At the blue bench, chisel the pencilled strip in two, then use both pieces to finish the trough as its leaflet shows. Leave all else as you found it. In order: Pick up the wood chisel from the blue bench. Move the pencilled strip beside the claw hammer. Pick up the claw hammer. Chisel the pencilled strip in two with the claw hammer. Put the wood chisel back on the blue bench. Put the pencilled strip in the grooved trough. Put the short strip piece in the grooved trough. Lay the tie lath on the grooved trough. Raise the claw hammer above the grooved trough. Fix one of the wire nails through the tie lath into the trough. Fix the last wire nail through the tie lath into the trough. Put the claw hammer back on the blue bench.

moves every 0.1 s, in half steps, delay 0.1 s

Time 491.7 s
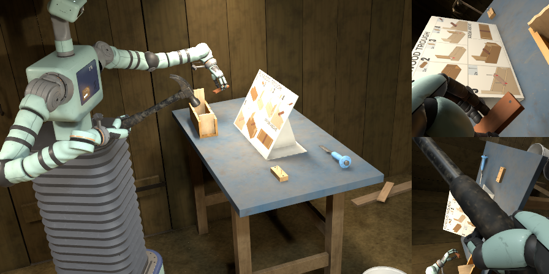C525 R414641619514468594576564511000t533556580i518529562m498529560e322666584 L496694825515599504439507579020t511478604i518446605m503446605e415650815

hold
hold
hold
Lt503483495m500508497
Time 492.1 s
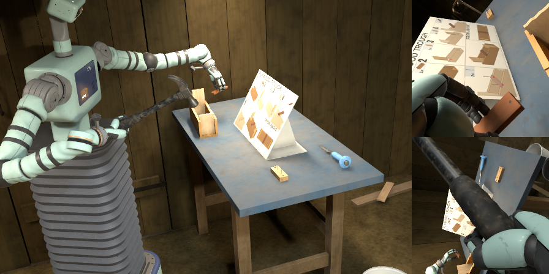C525 R415641619514468594575565511000t533556580i518529562m498529560e320666582 L496696824515599503439507579020t511478604i518446605m503446605e412650813

hold
hold
hold
hold
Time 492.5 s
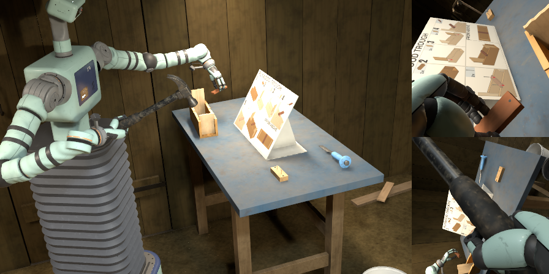C525 R413641619514468594576565511000t533556580i518529562m498529560e319666582 L495695824515599503439507579020t512478604i518446605m503446605e411651813

hold
L478504480499514504500
L454510458496528507500
L446512453494532508500
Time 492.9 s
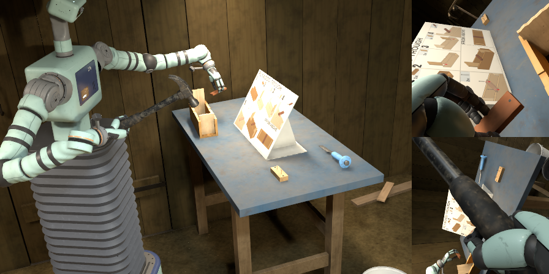C525 R414641619514468594575565511000t533556580i518529562m498529560e320666582 L493696821513599502445506583020t512478604i518446605m503446605e410651814

L446512453494532508500
L447514451496534510500
L450514451494534511500
L451514453494532511500
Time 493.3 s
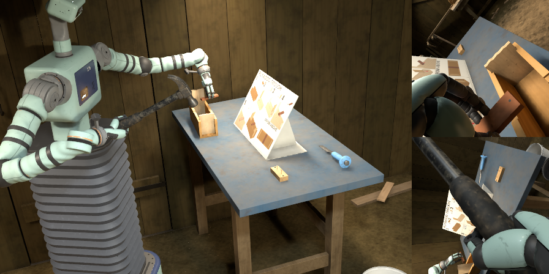C525 R414641619514468594576565511000t533556580i518529562m498529560e320666582 L481700810507600497467505594020t512478604i518446605m503446605e404656816

L453516454493530510500
L467520468496522507500
L482524484497512503500
L492526494
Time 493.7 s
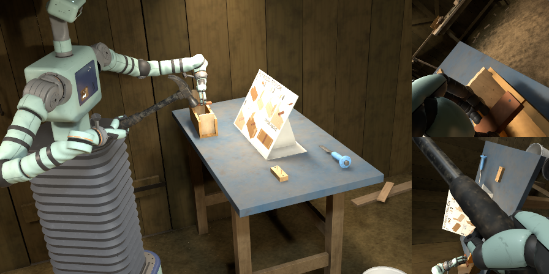C525 R414641619514468594575565511000t533556580i518529562m498529560e320666582 L473704803500600493484507599020t512478604i518446605m503446605e402659816

L496528499499500501500
L497516500t501484495m501507497
hold
hold
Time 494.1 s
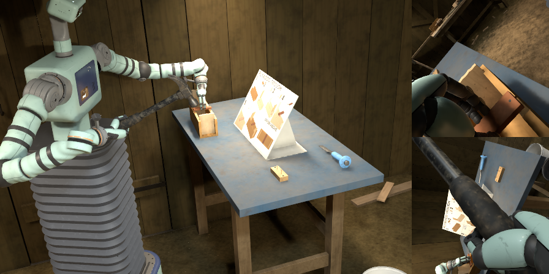C525 R414641619514468594575565511000t533556580i518529562m498529560e320666582 L473709802499600492485507599020t512478604i518446605m503446605e402661814

Lt501482495
L496498501
L497504500
L497508500499500501500
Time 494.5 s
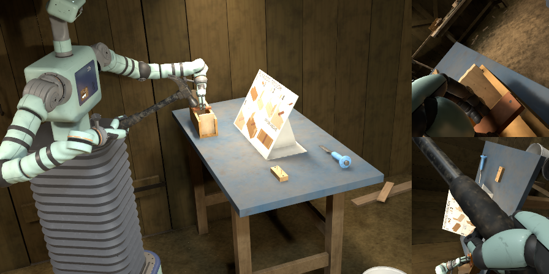C525 R414641619514468594575565511000t533556580i518529562m498529560e320666582 L473710802499600492485507599020t511479604i518446605m504446605e402661814

L497504500
hold
hold
L496500501
L496504501
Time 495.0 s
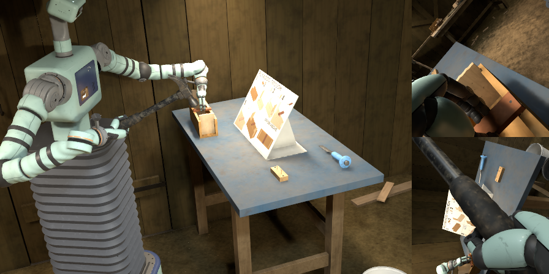C525 R414641619514468594575565511000t533556580i518529562m498529560e320666582 L473711802499600492485508599020t511479604i518446605m504446605e403662813

L497504500
L499506501t503481494i499511496
L497508503
L497508503
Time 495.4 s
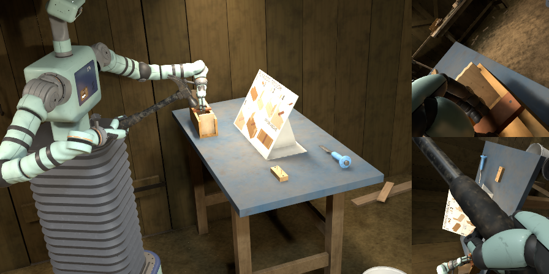C525 R414641619514468594576565511000t533556580i518529562m498529560e320666582 L473711802499600492485508599020t511478604i518446605m504446605e403662813

Lt503480494i500512496m500508498
Lt503479494m500508497
hold
hold
L497504503500496500500
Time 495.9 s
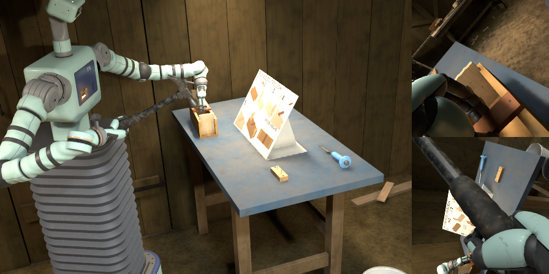C525 R414641619514468594576565511000t533556580i518529562m498529560e320666582 L473712802499600492485508599020t511478604i518446605m504446605e403662813

L497502503500494500500
L497502503500494500500
L499502499500494500500
L499502499500498500500
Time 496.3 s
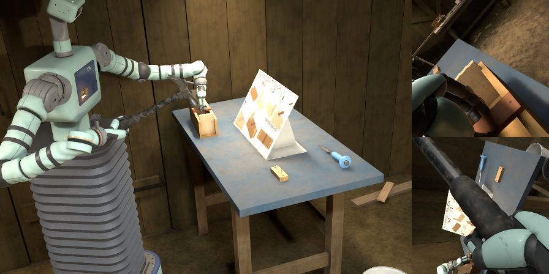C525 R414641619514468594575565511000t533556580i518529562m498529560e320666582 L473712802499600492481508598020t511478604i518447605m504446605e402662813

L497502500500502500500
L496500504500506500500
L497500506500510500500
L497500503500510500500t503480494i499511496
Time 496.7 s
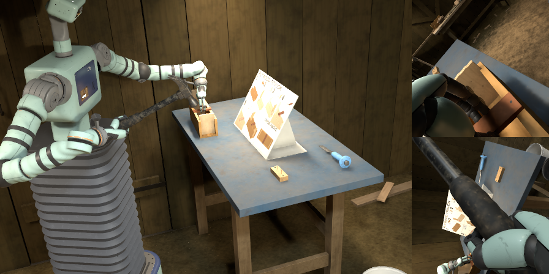C525 R414641619514468594575565511000t533556580i518529562m498529560e320666582 L472712802499600492483508598020t511478604i518446605m504446605e402662813

L499500501500508500500
L497500500500508500500
hold
L497502503
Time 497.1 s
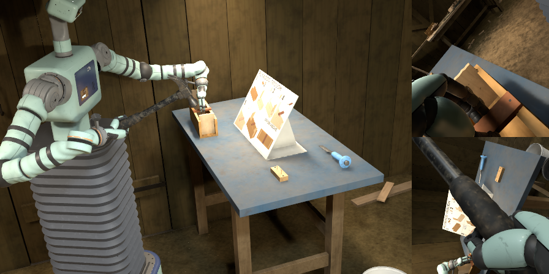C525 R414641619514468594575565511000t533556580i518529562m498529560e320666582 L473712802499600492490508599020t512478604i517446605m503447604e404662812

L497502506500498500500
L496500504500494500500
L497502503500492500500
L499502501500492500500
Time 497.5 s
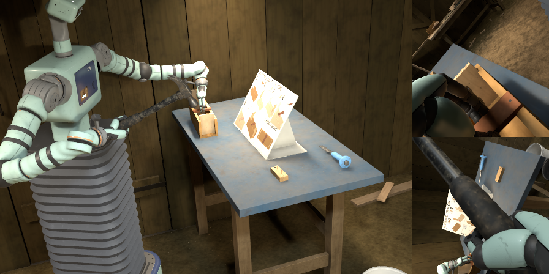C525 R414641618514468594575565511000t533556580i518529562m498529560e320666582 L472712802499600492487508599020t512478604i517446605m503446604e403662812

L497502500500494500500t501479493i500512496
L499502501500498500500
L497502503500502500500
hold
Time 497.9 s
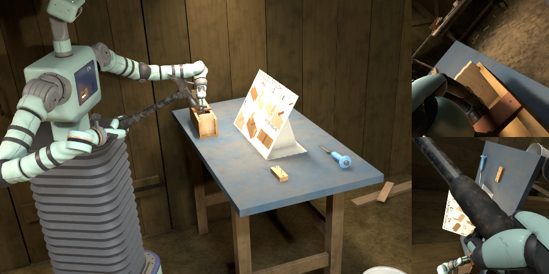C525 R414641619514468594576565511000t533556580i518529562m498529560e320666582 L472712802499600492484508598020t511478604i517446605m504446604e402662813

hold
hold
Lt502484495i500509497m500506498
Lt501495499i500503499m500502499
Lt500501500i500499500m500499500
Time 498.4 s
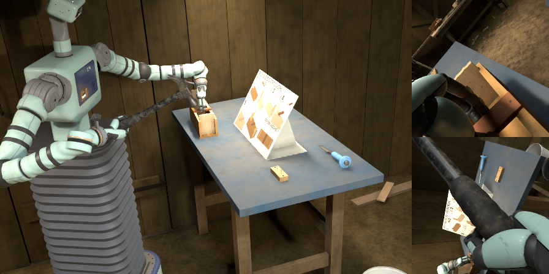C525 R414641619514468594575565511000t533556580i518529562m498529560e320666582 L472712802499600492485508599020t511478604i517446605m503446604e402662813

Lt500501500i500499500m500499500
Lt500502500i500498500m500498500
Lt500502500i500498500m500498500
Lt500505500i500494500m500494500
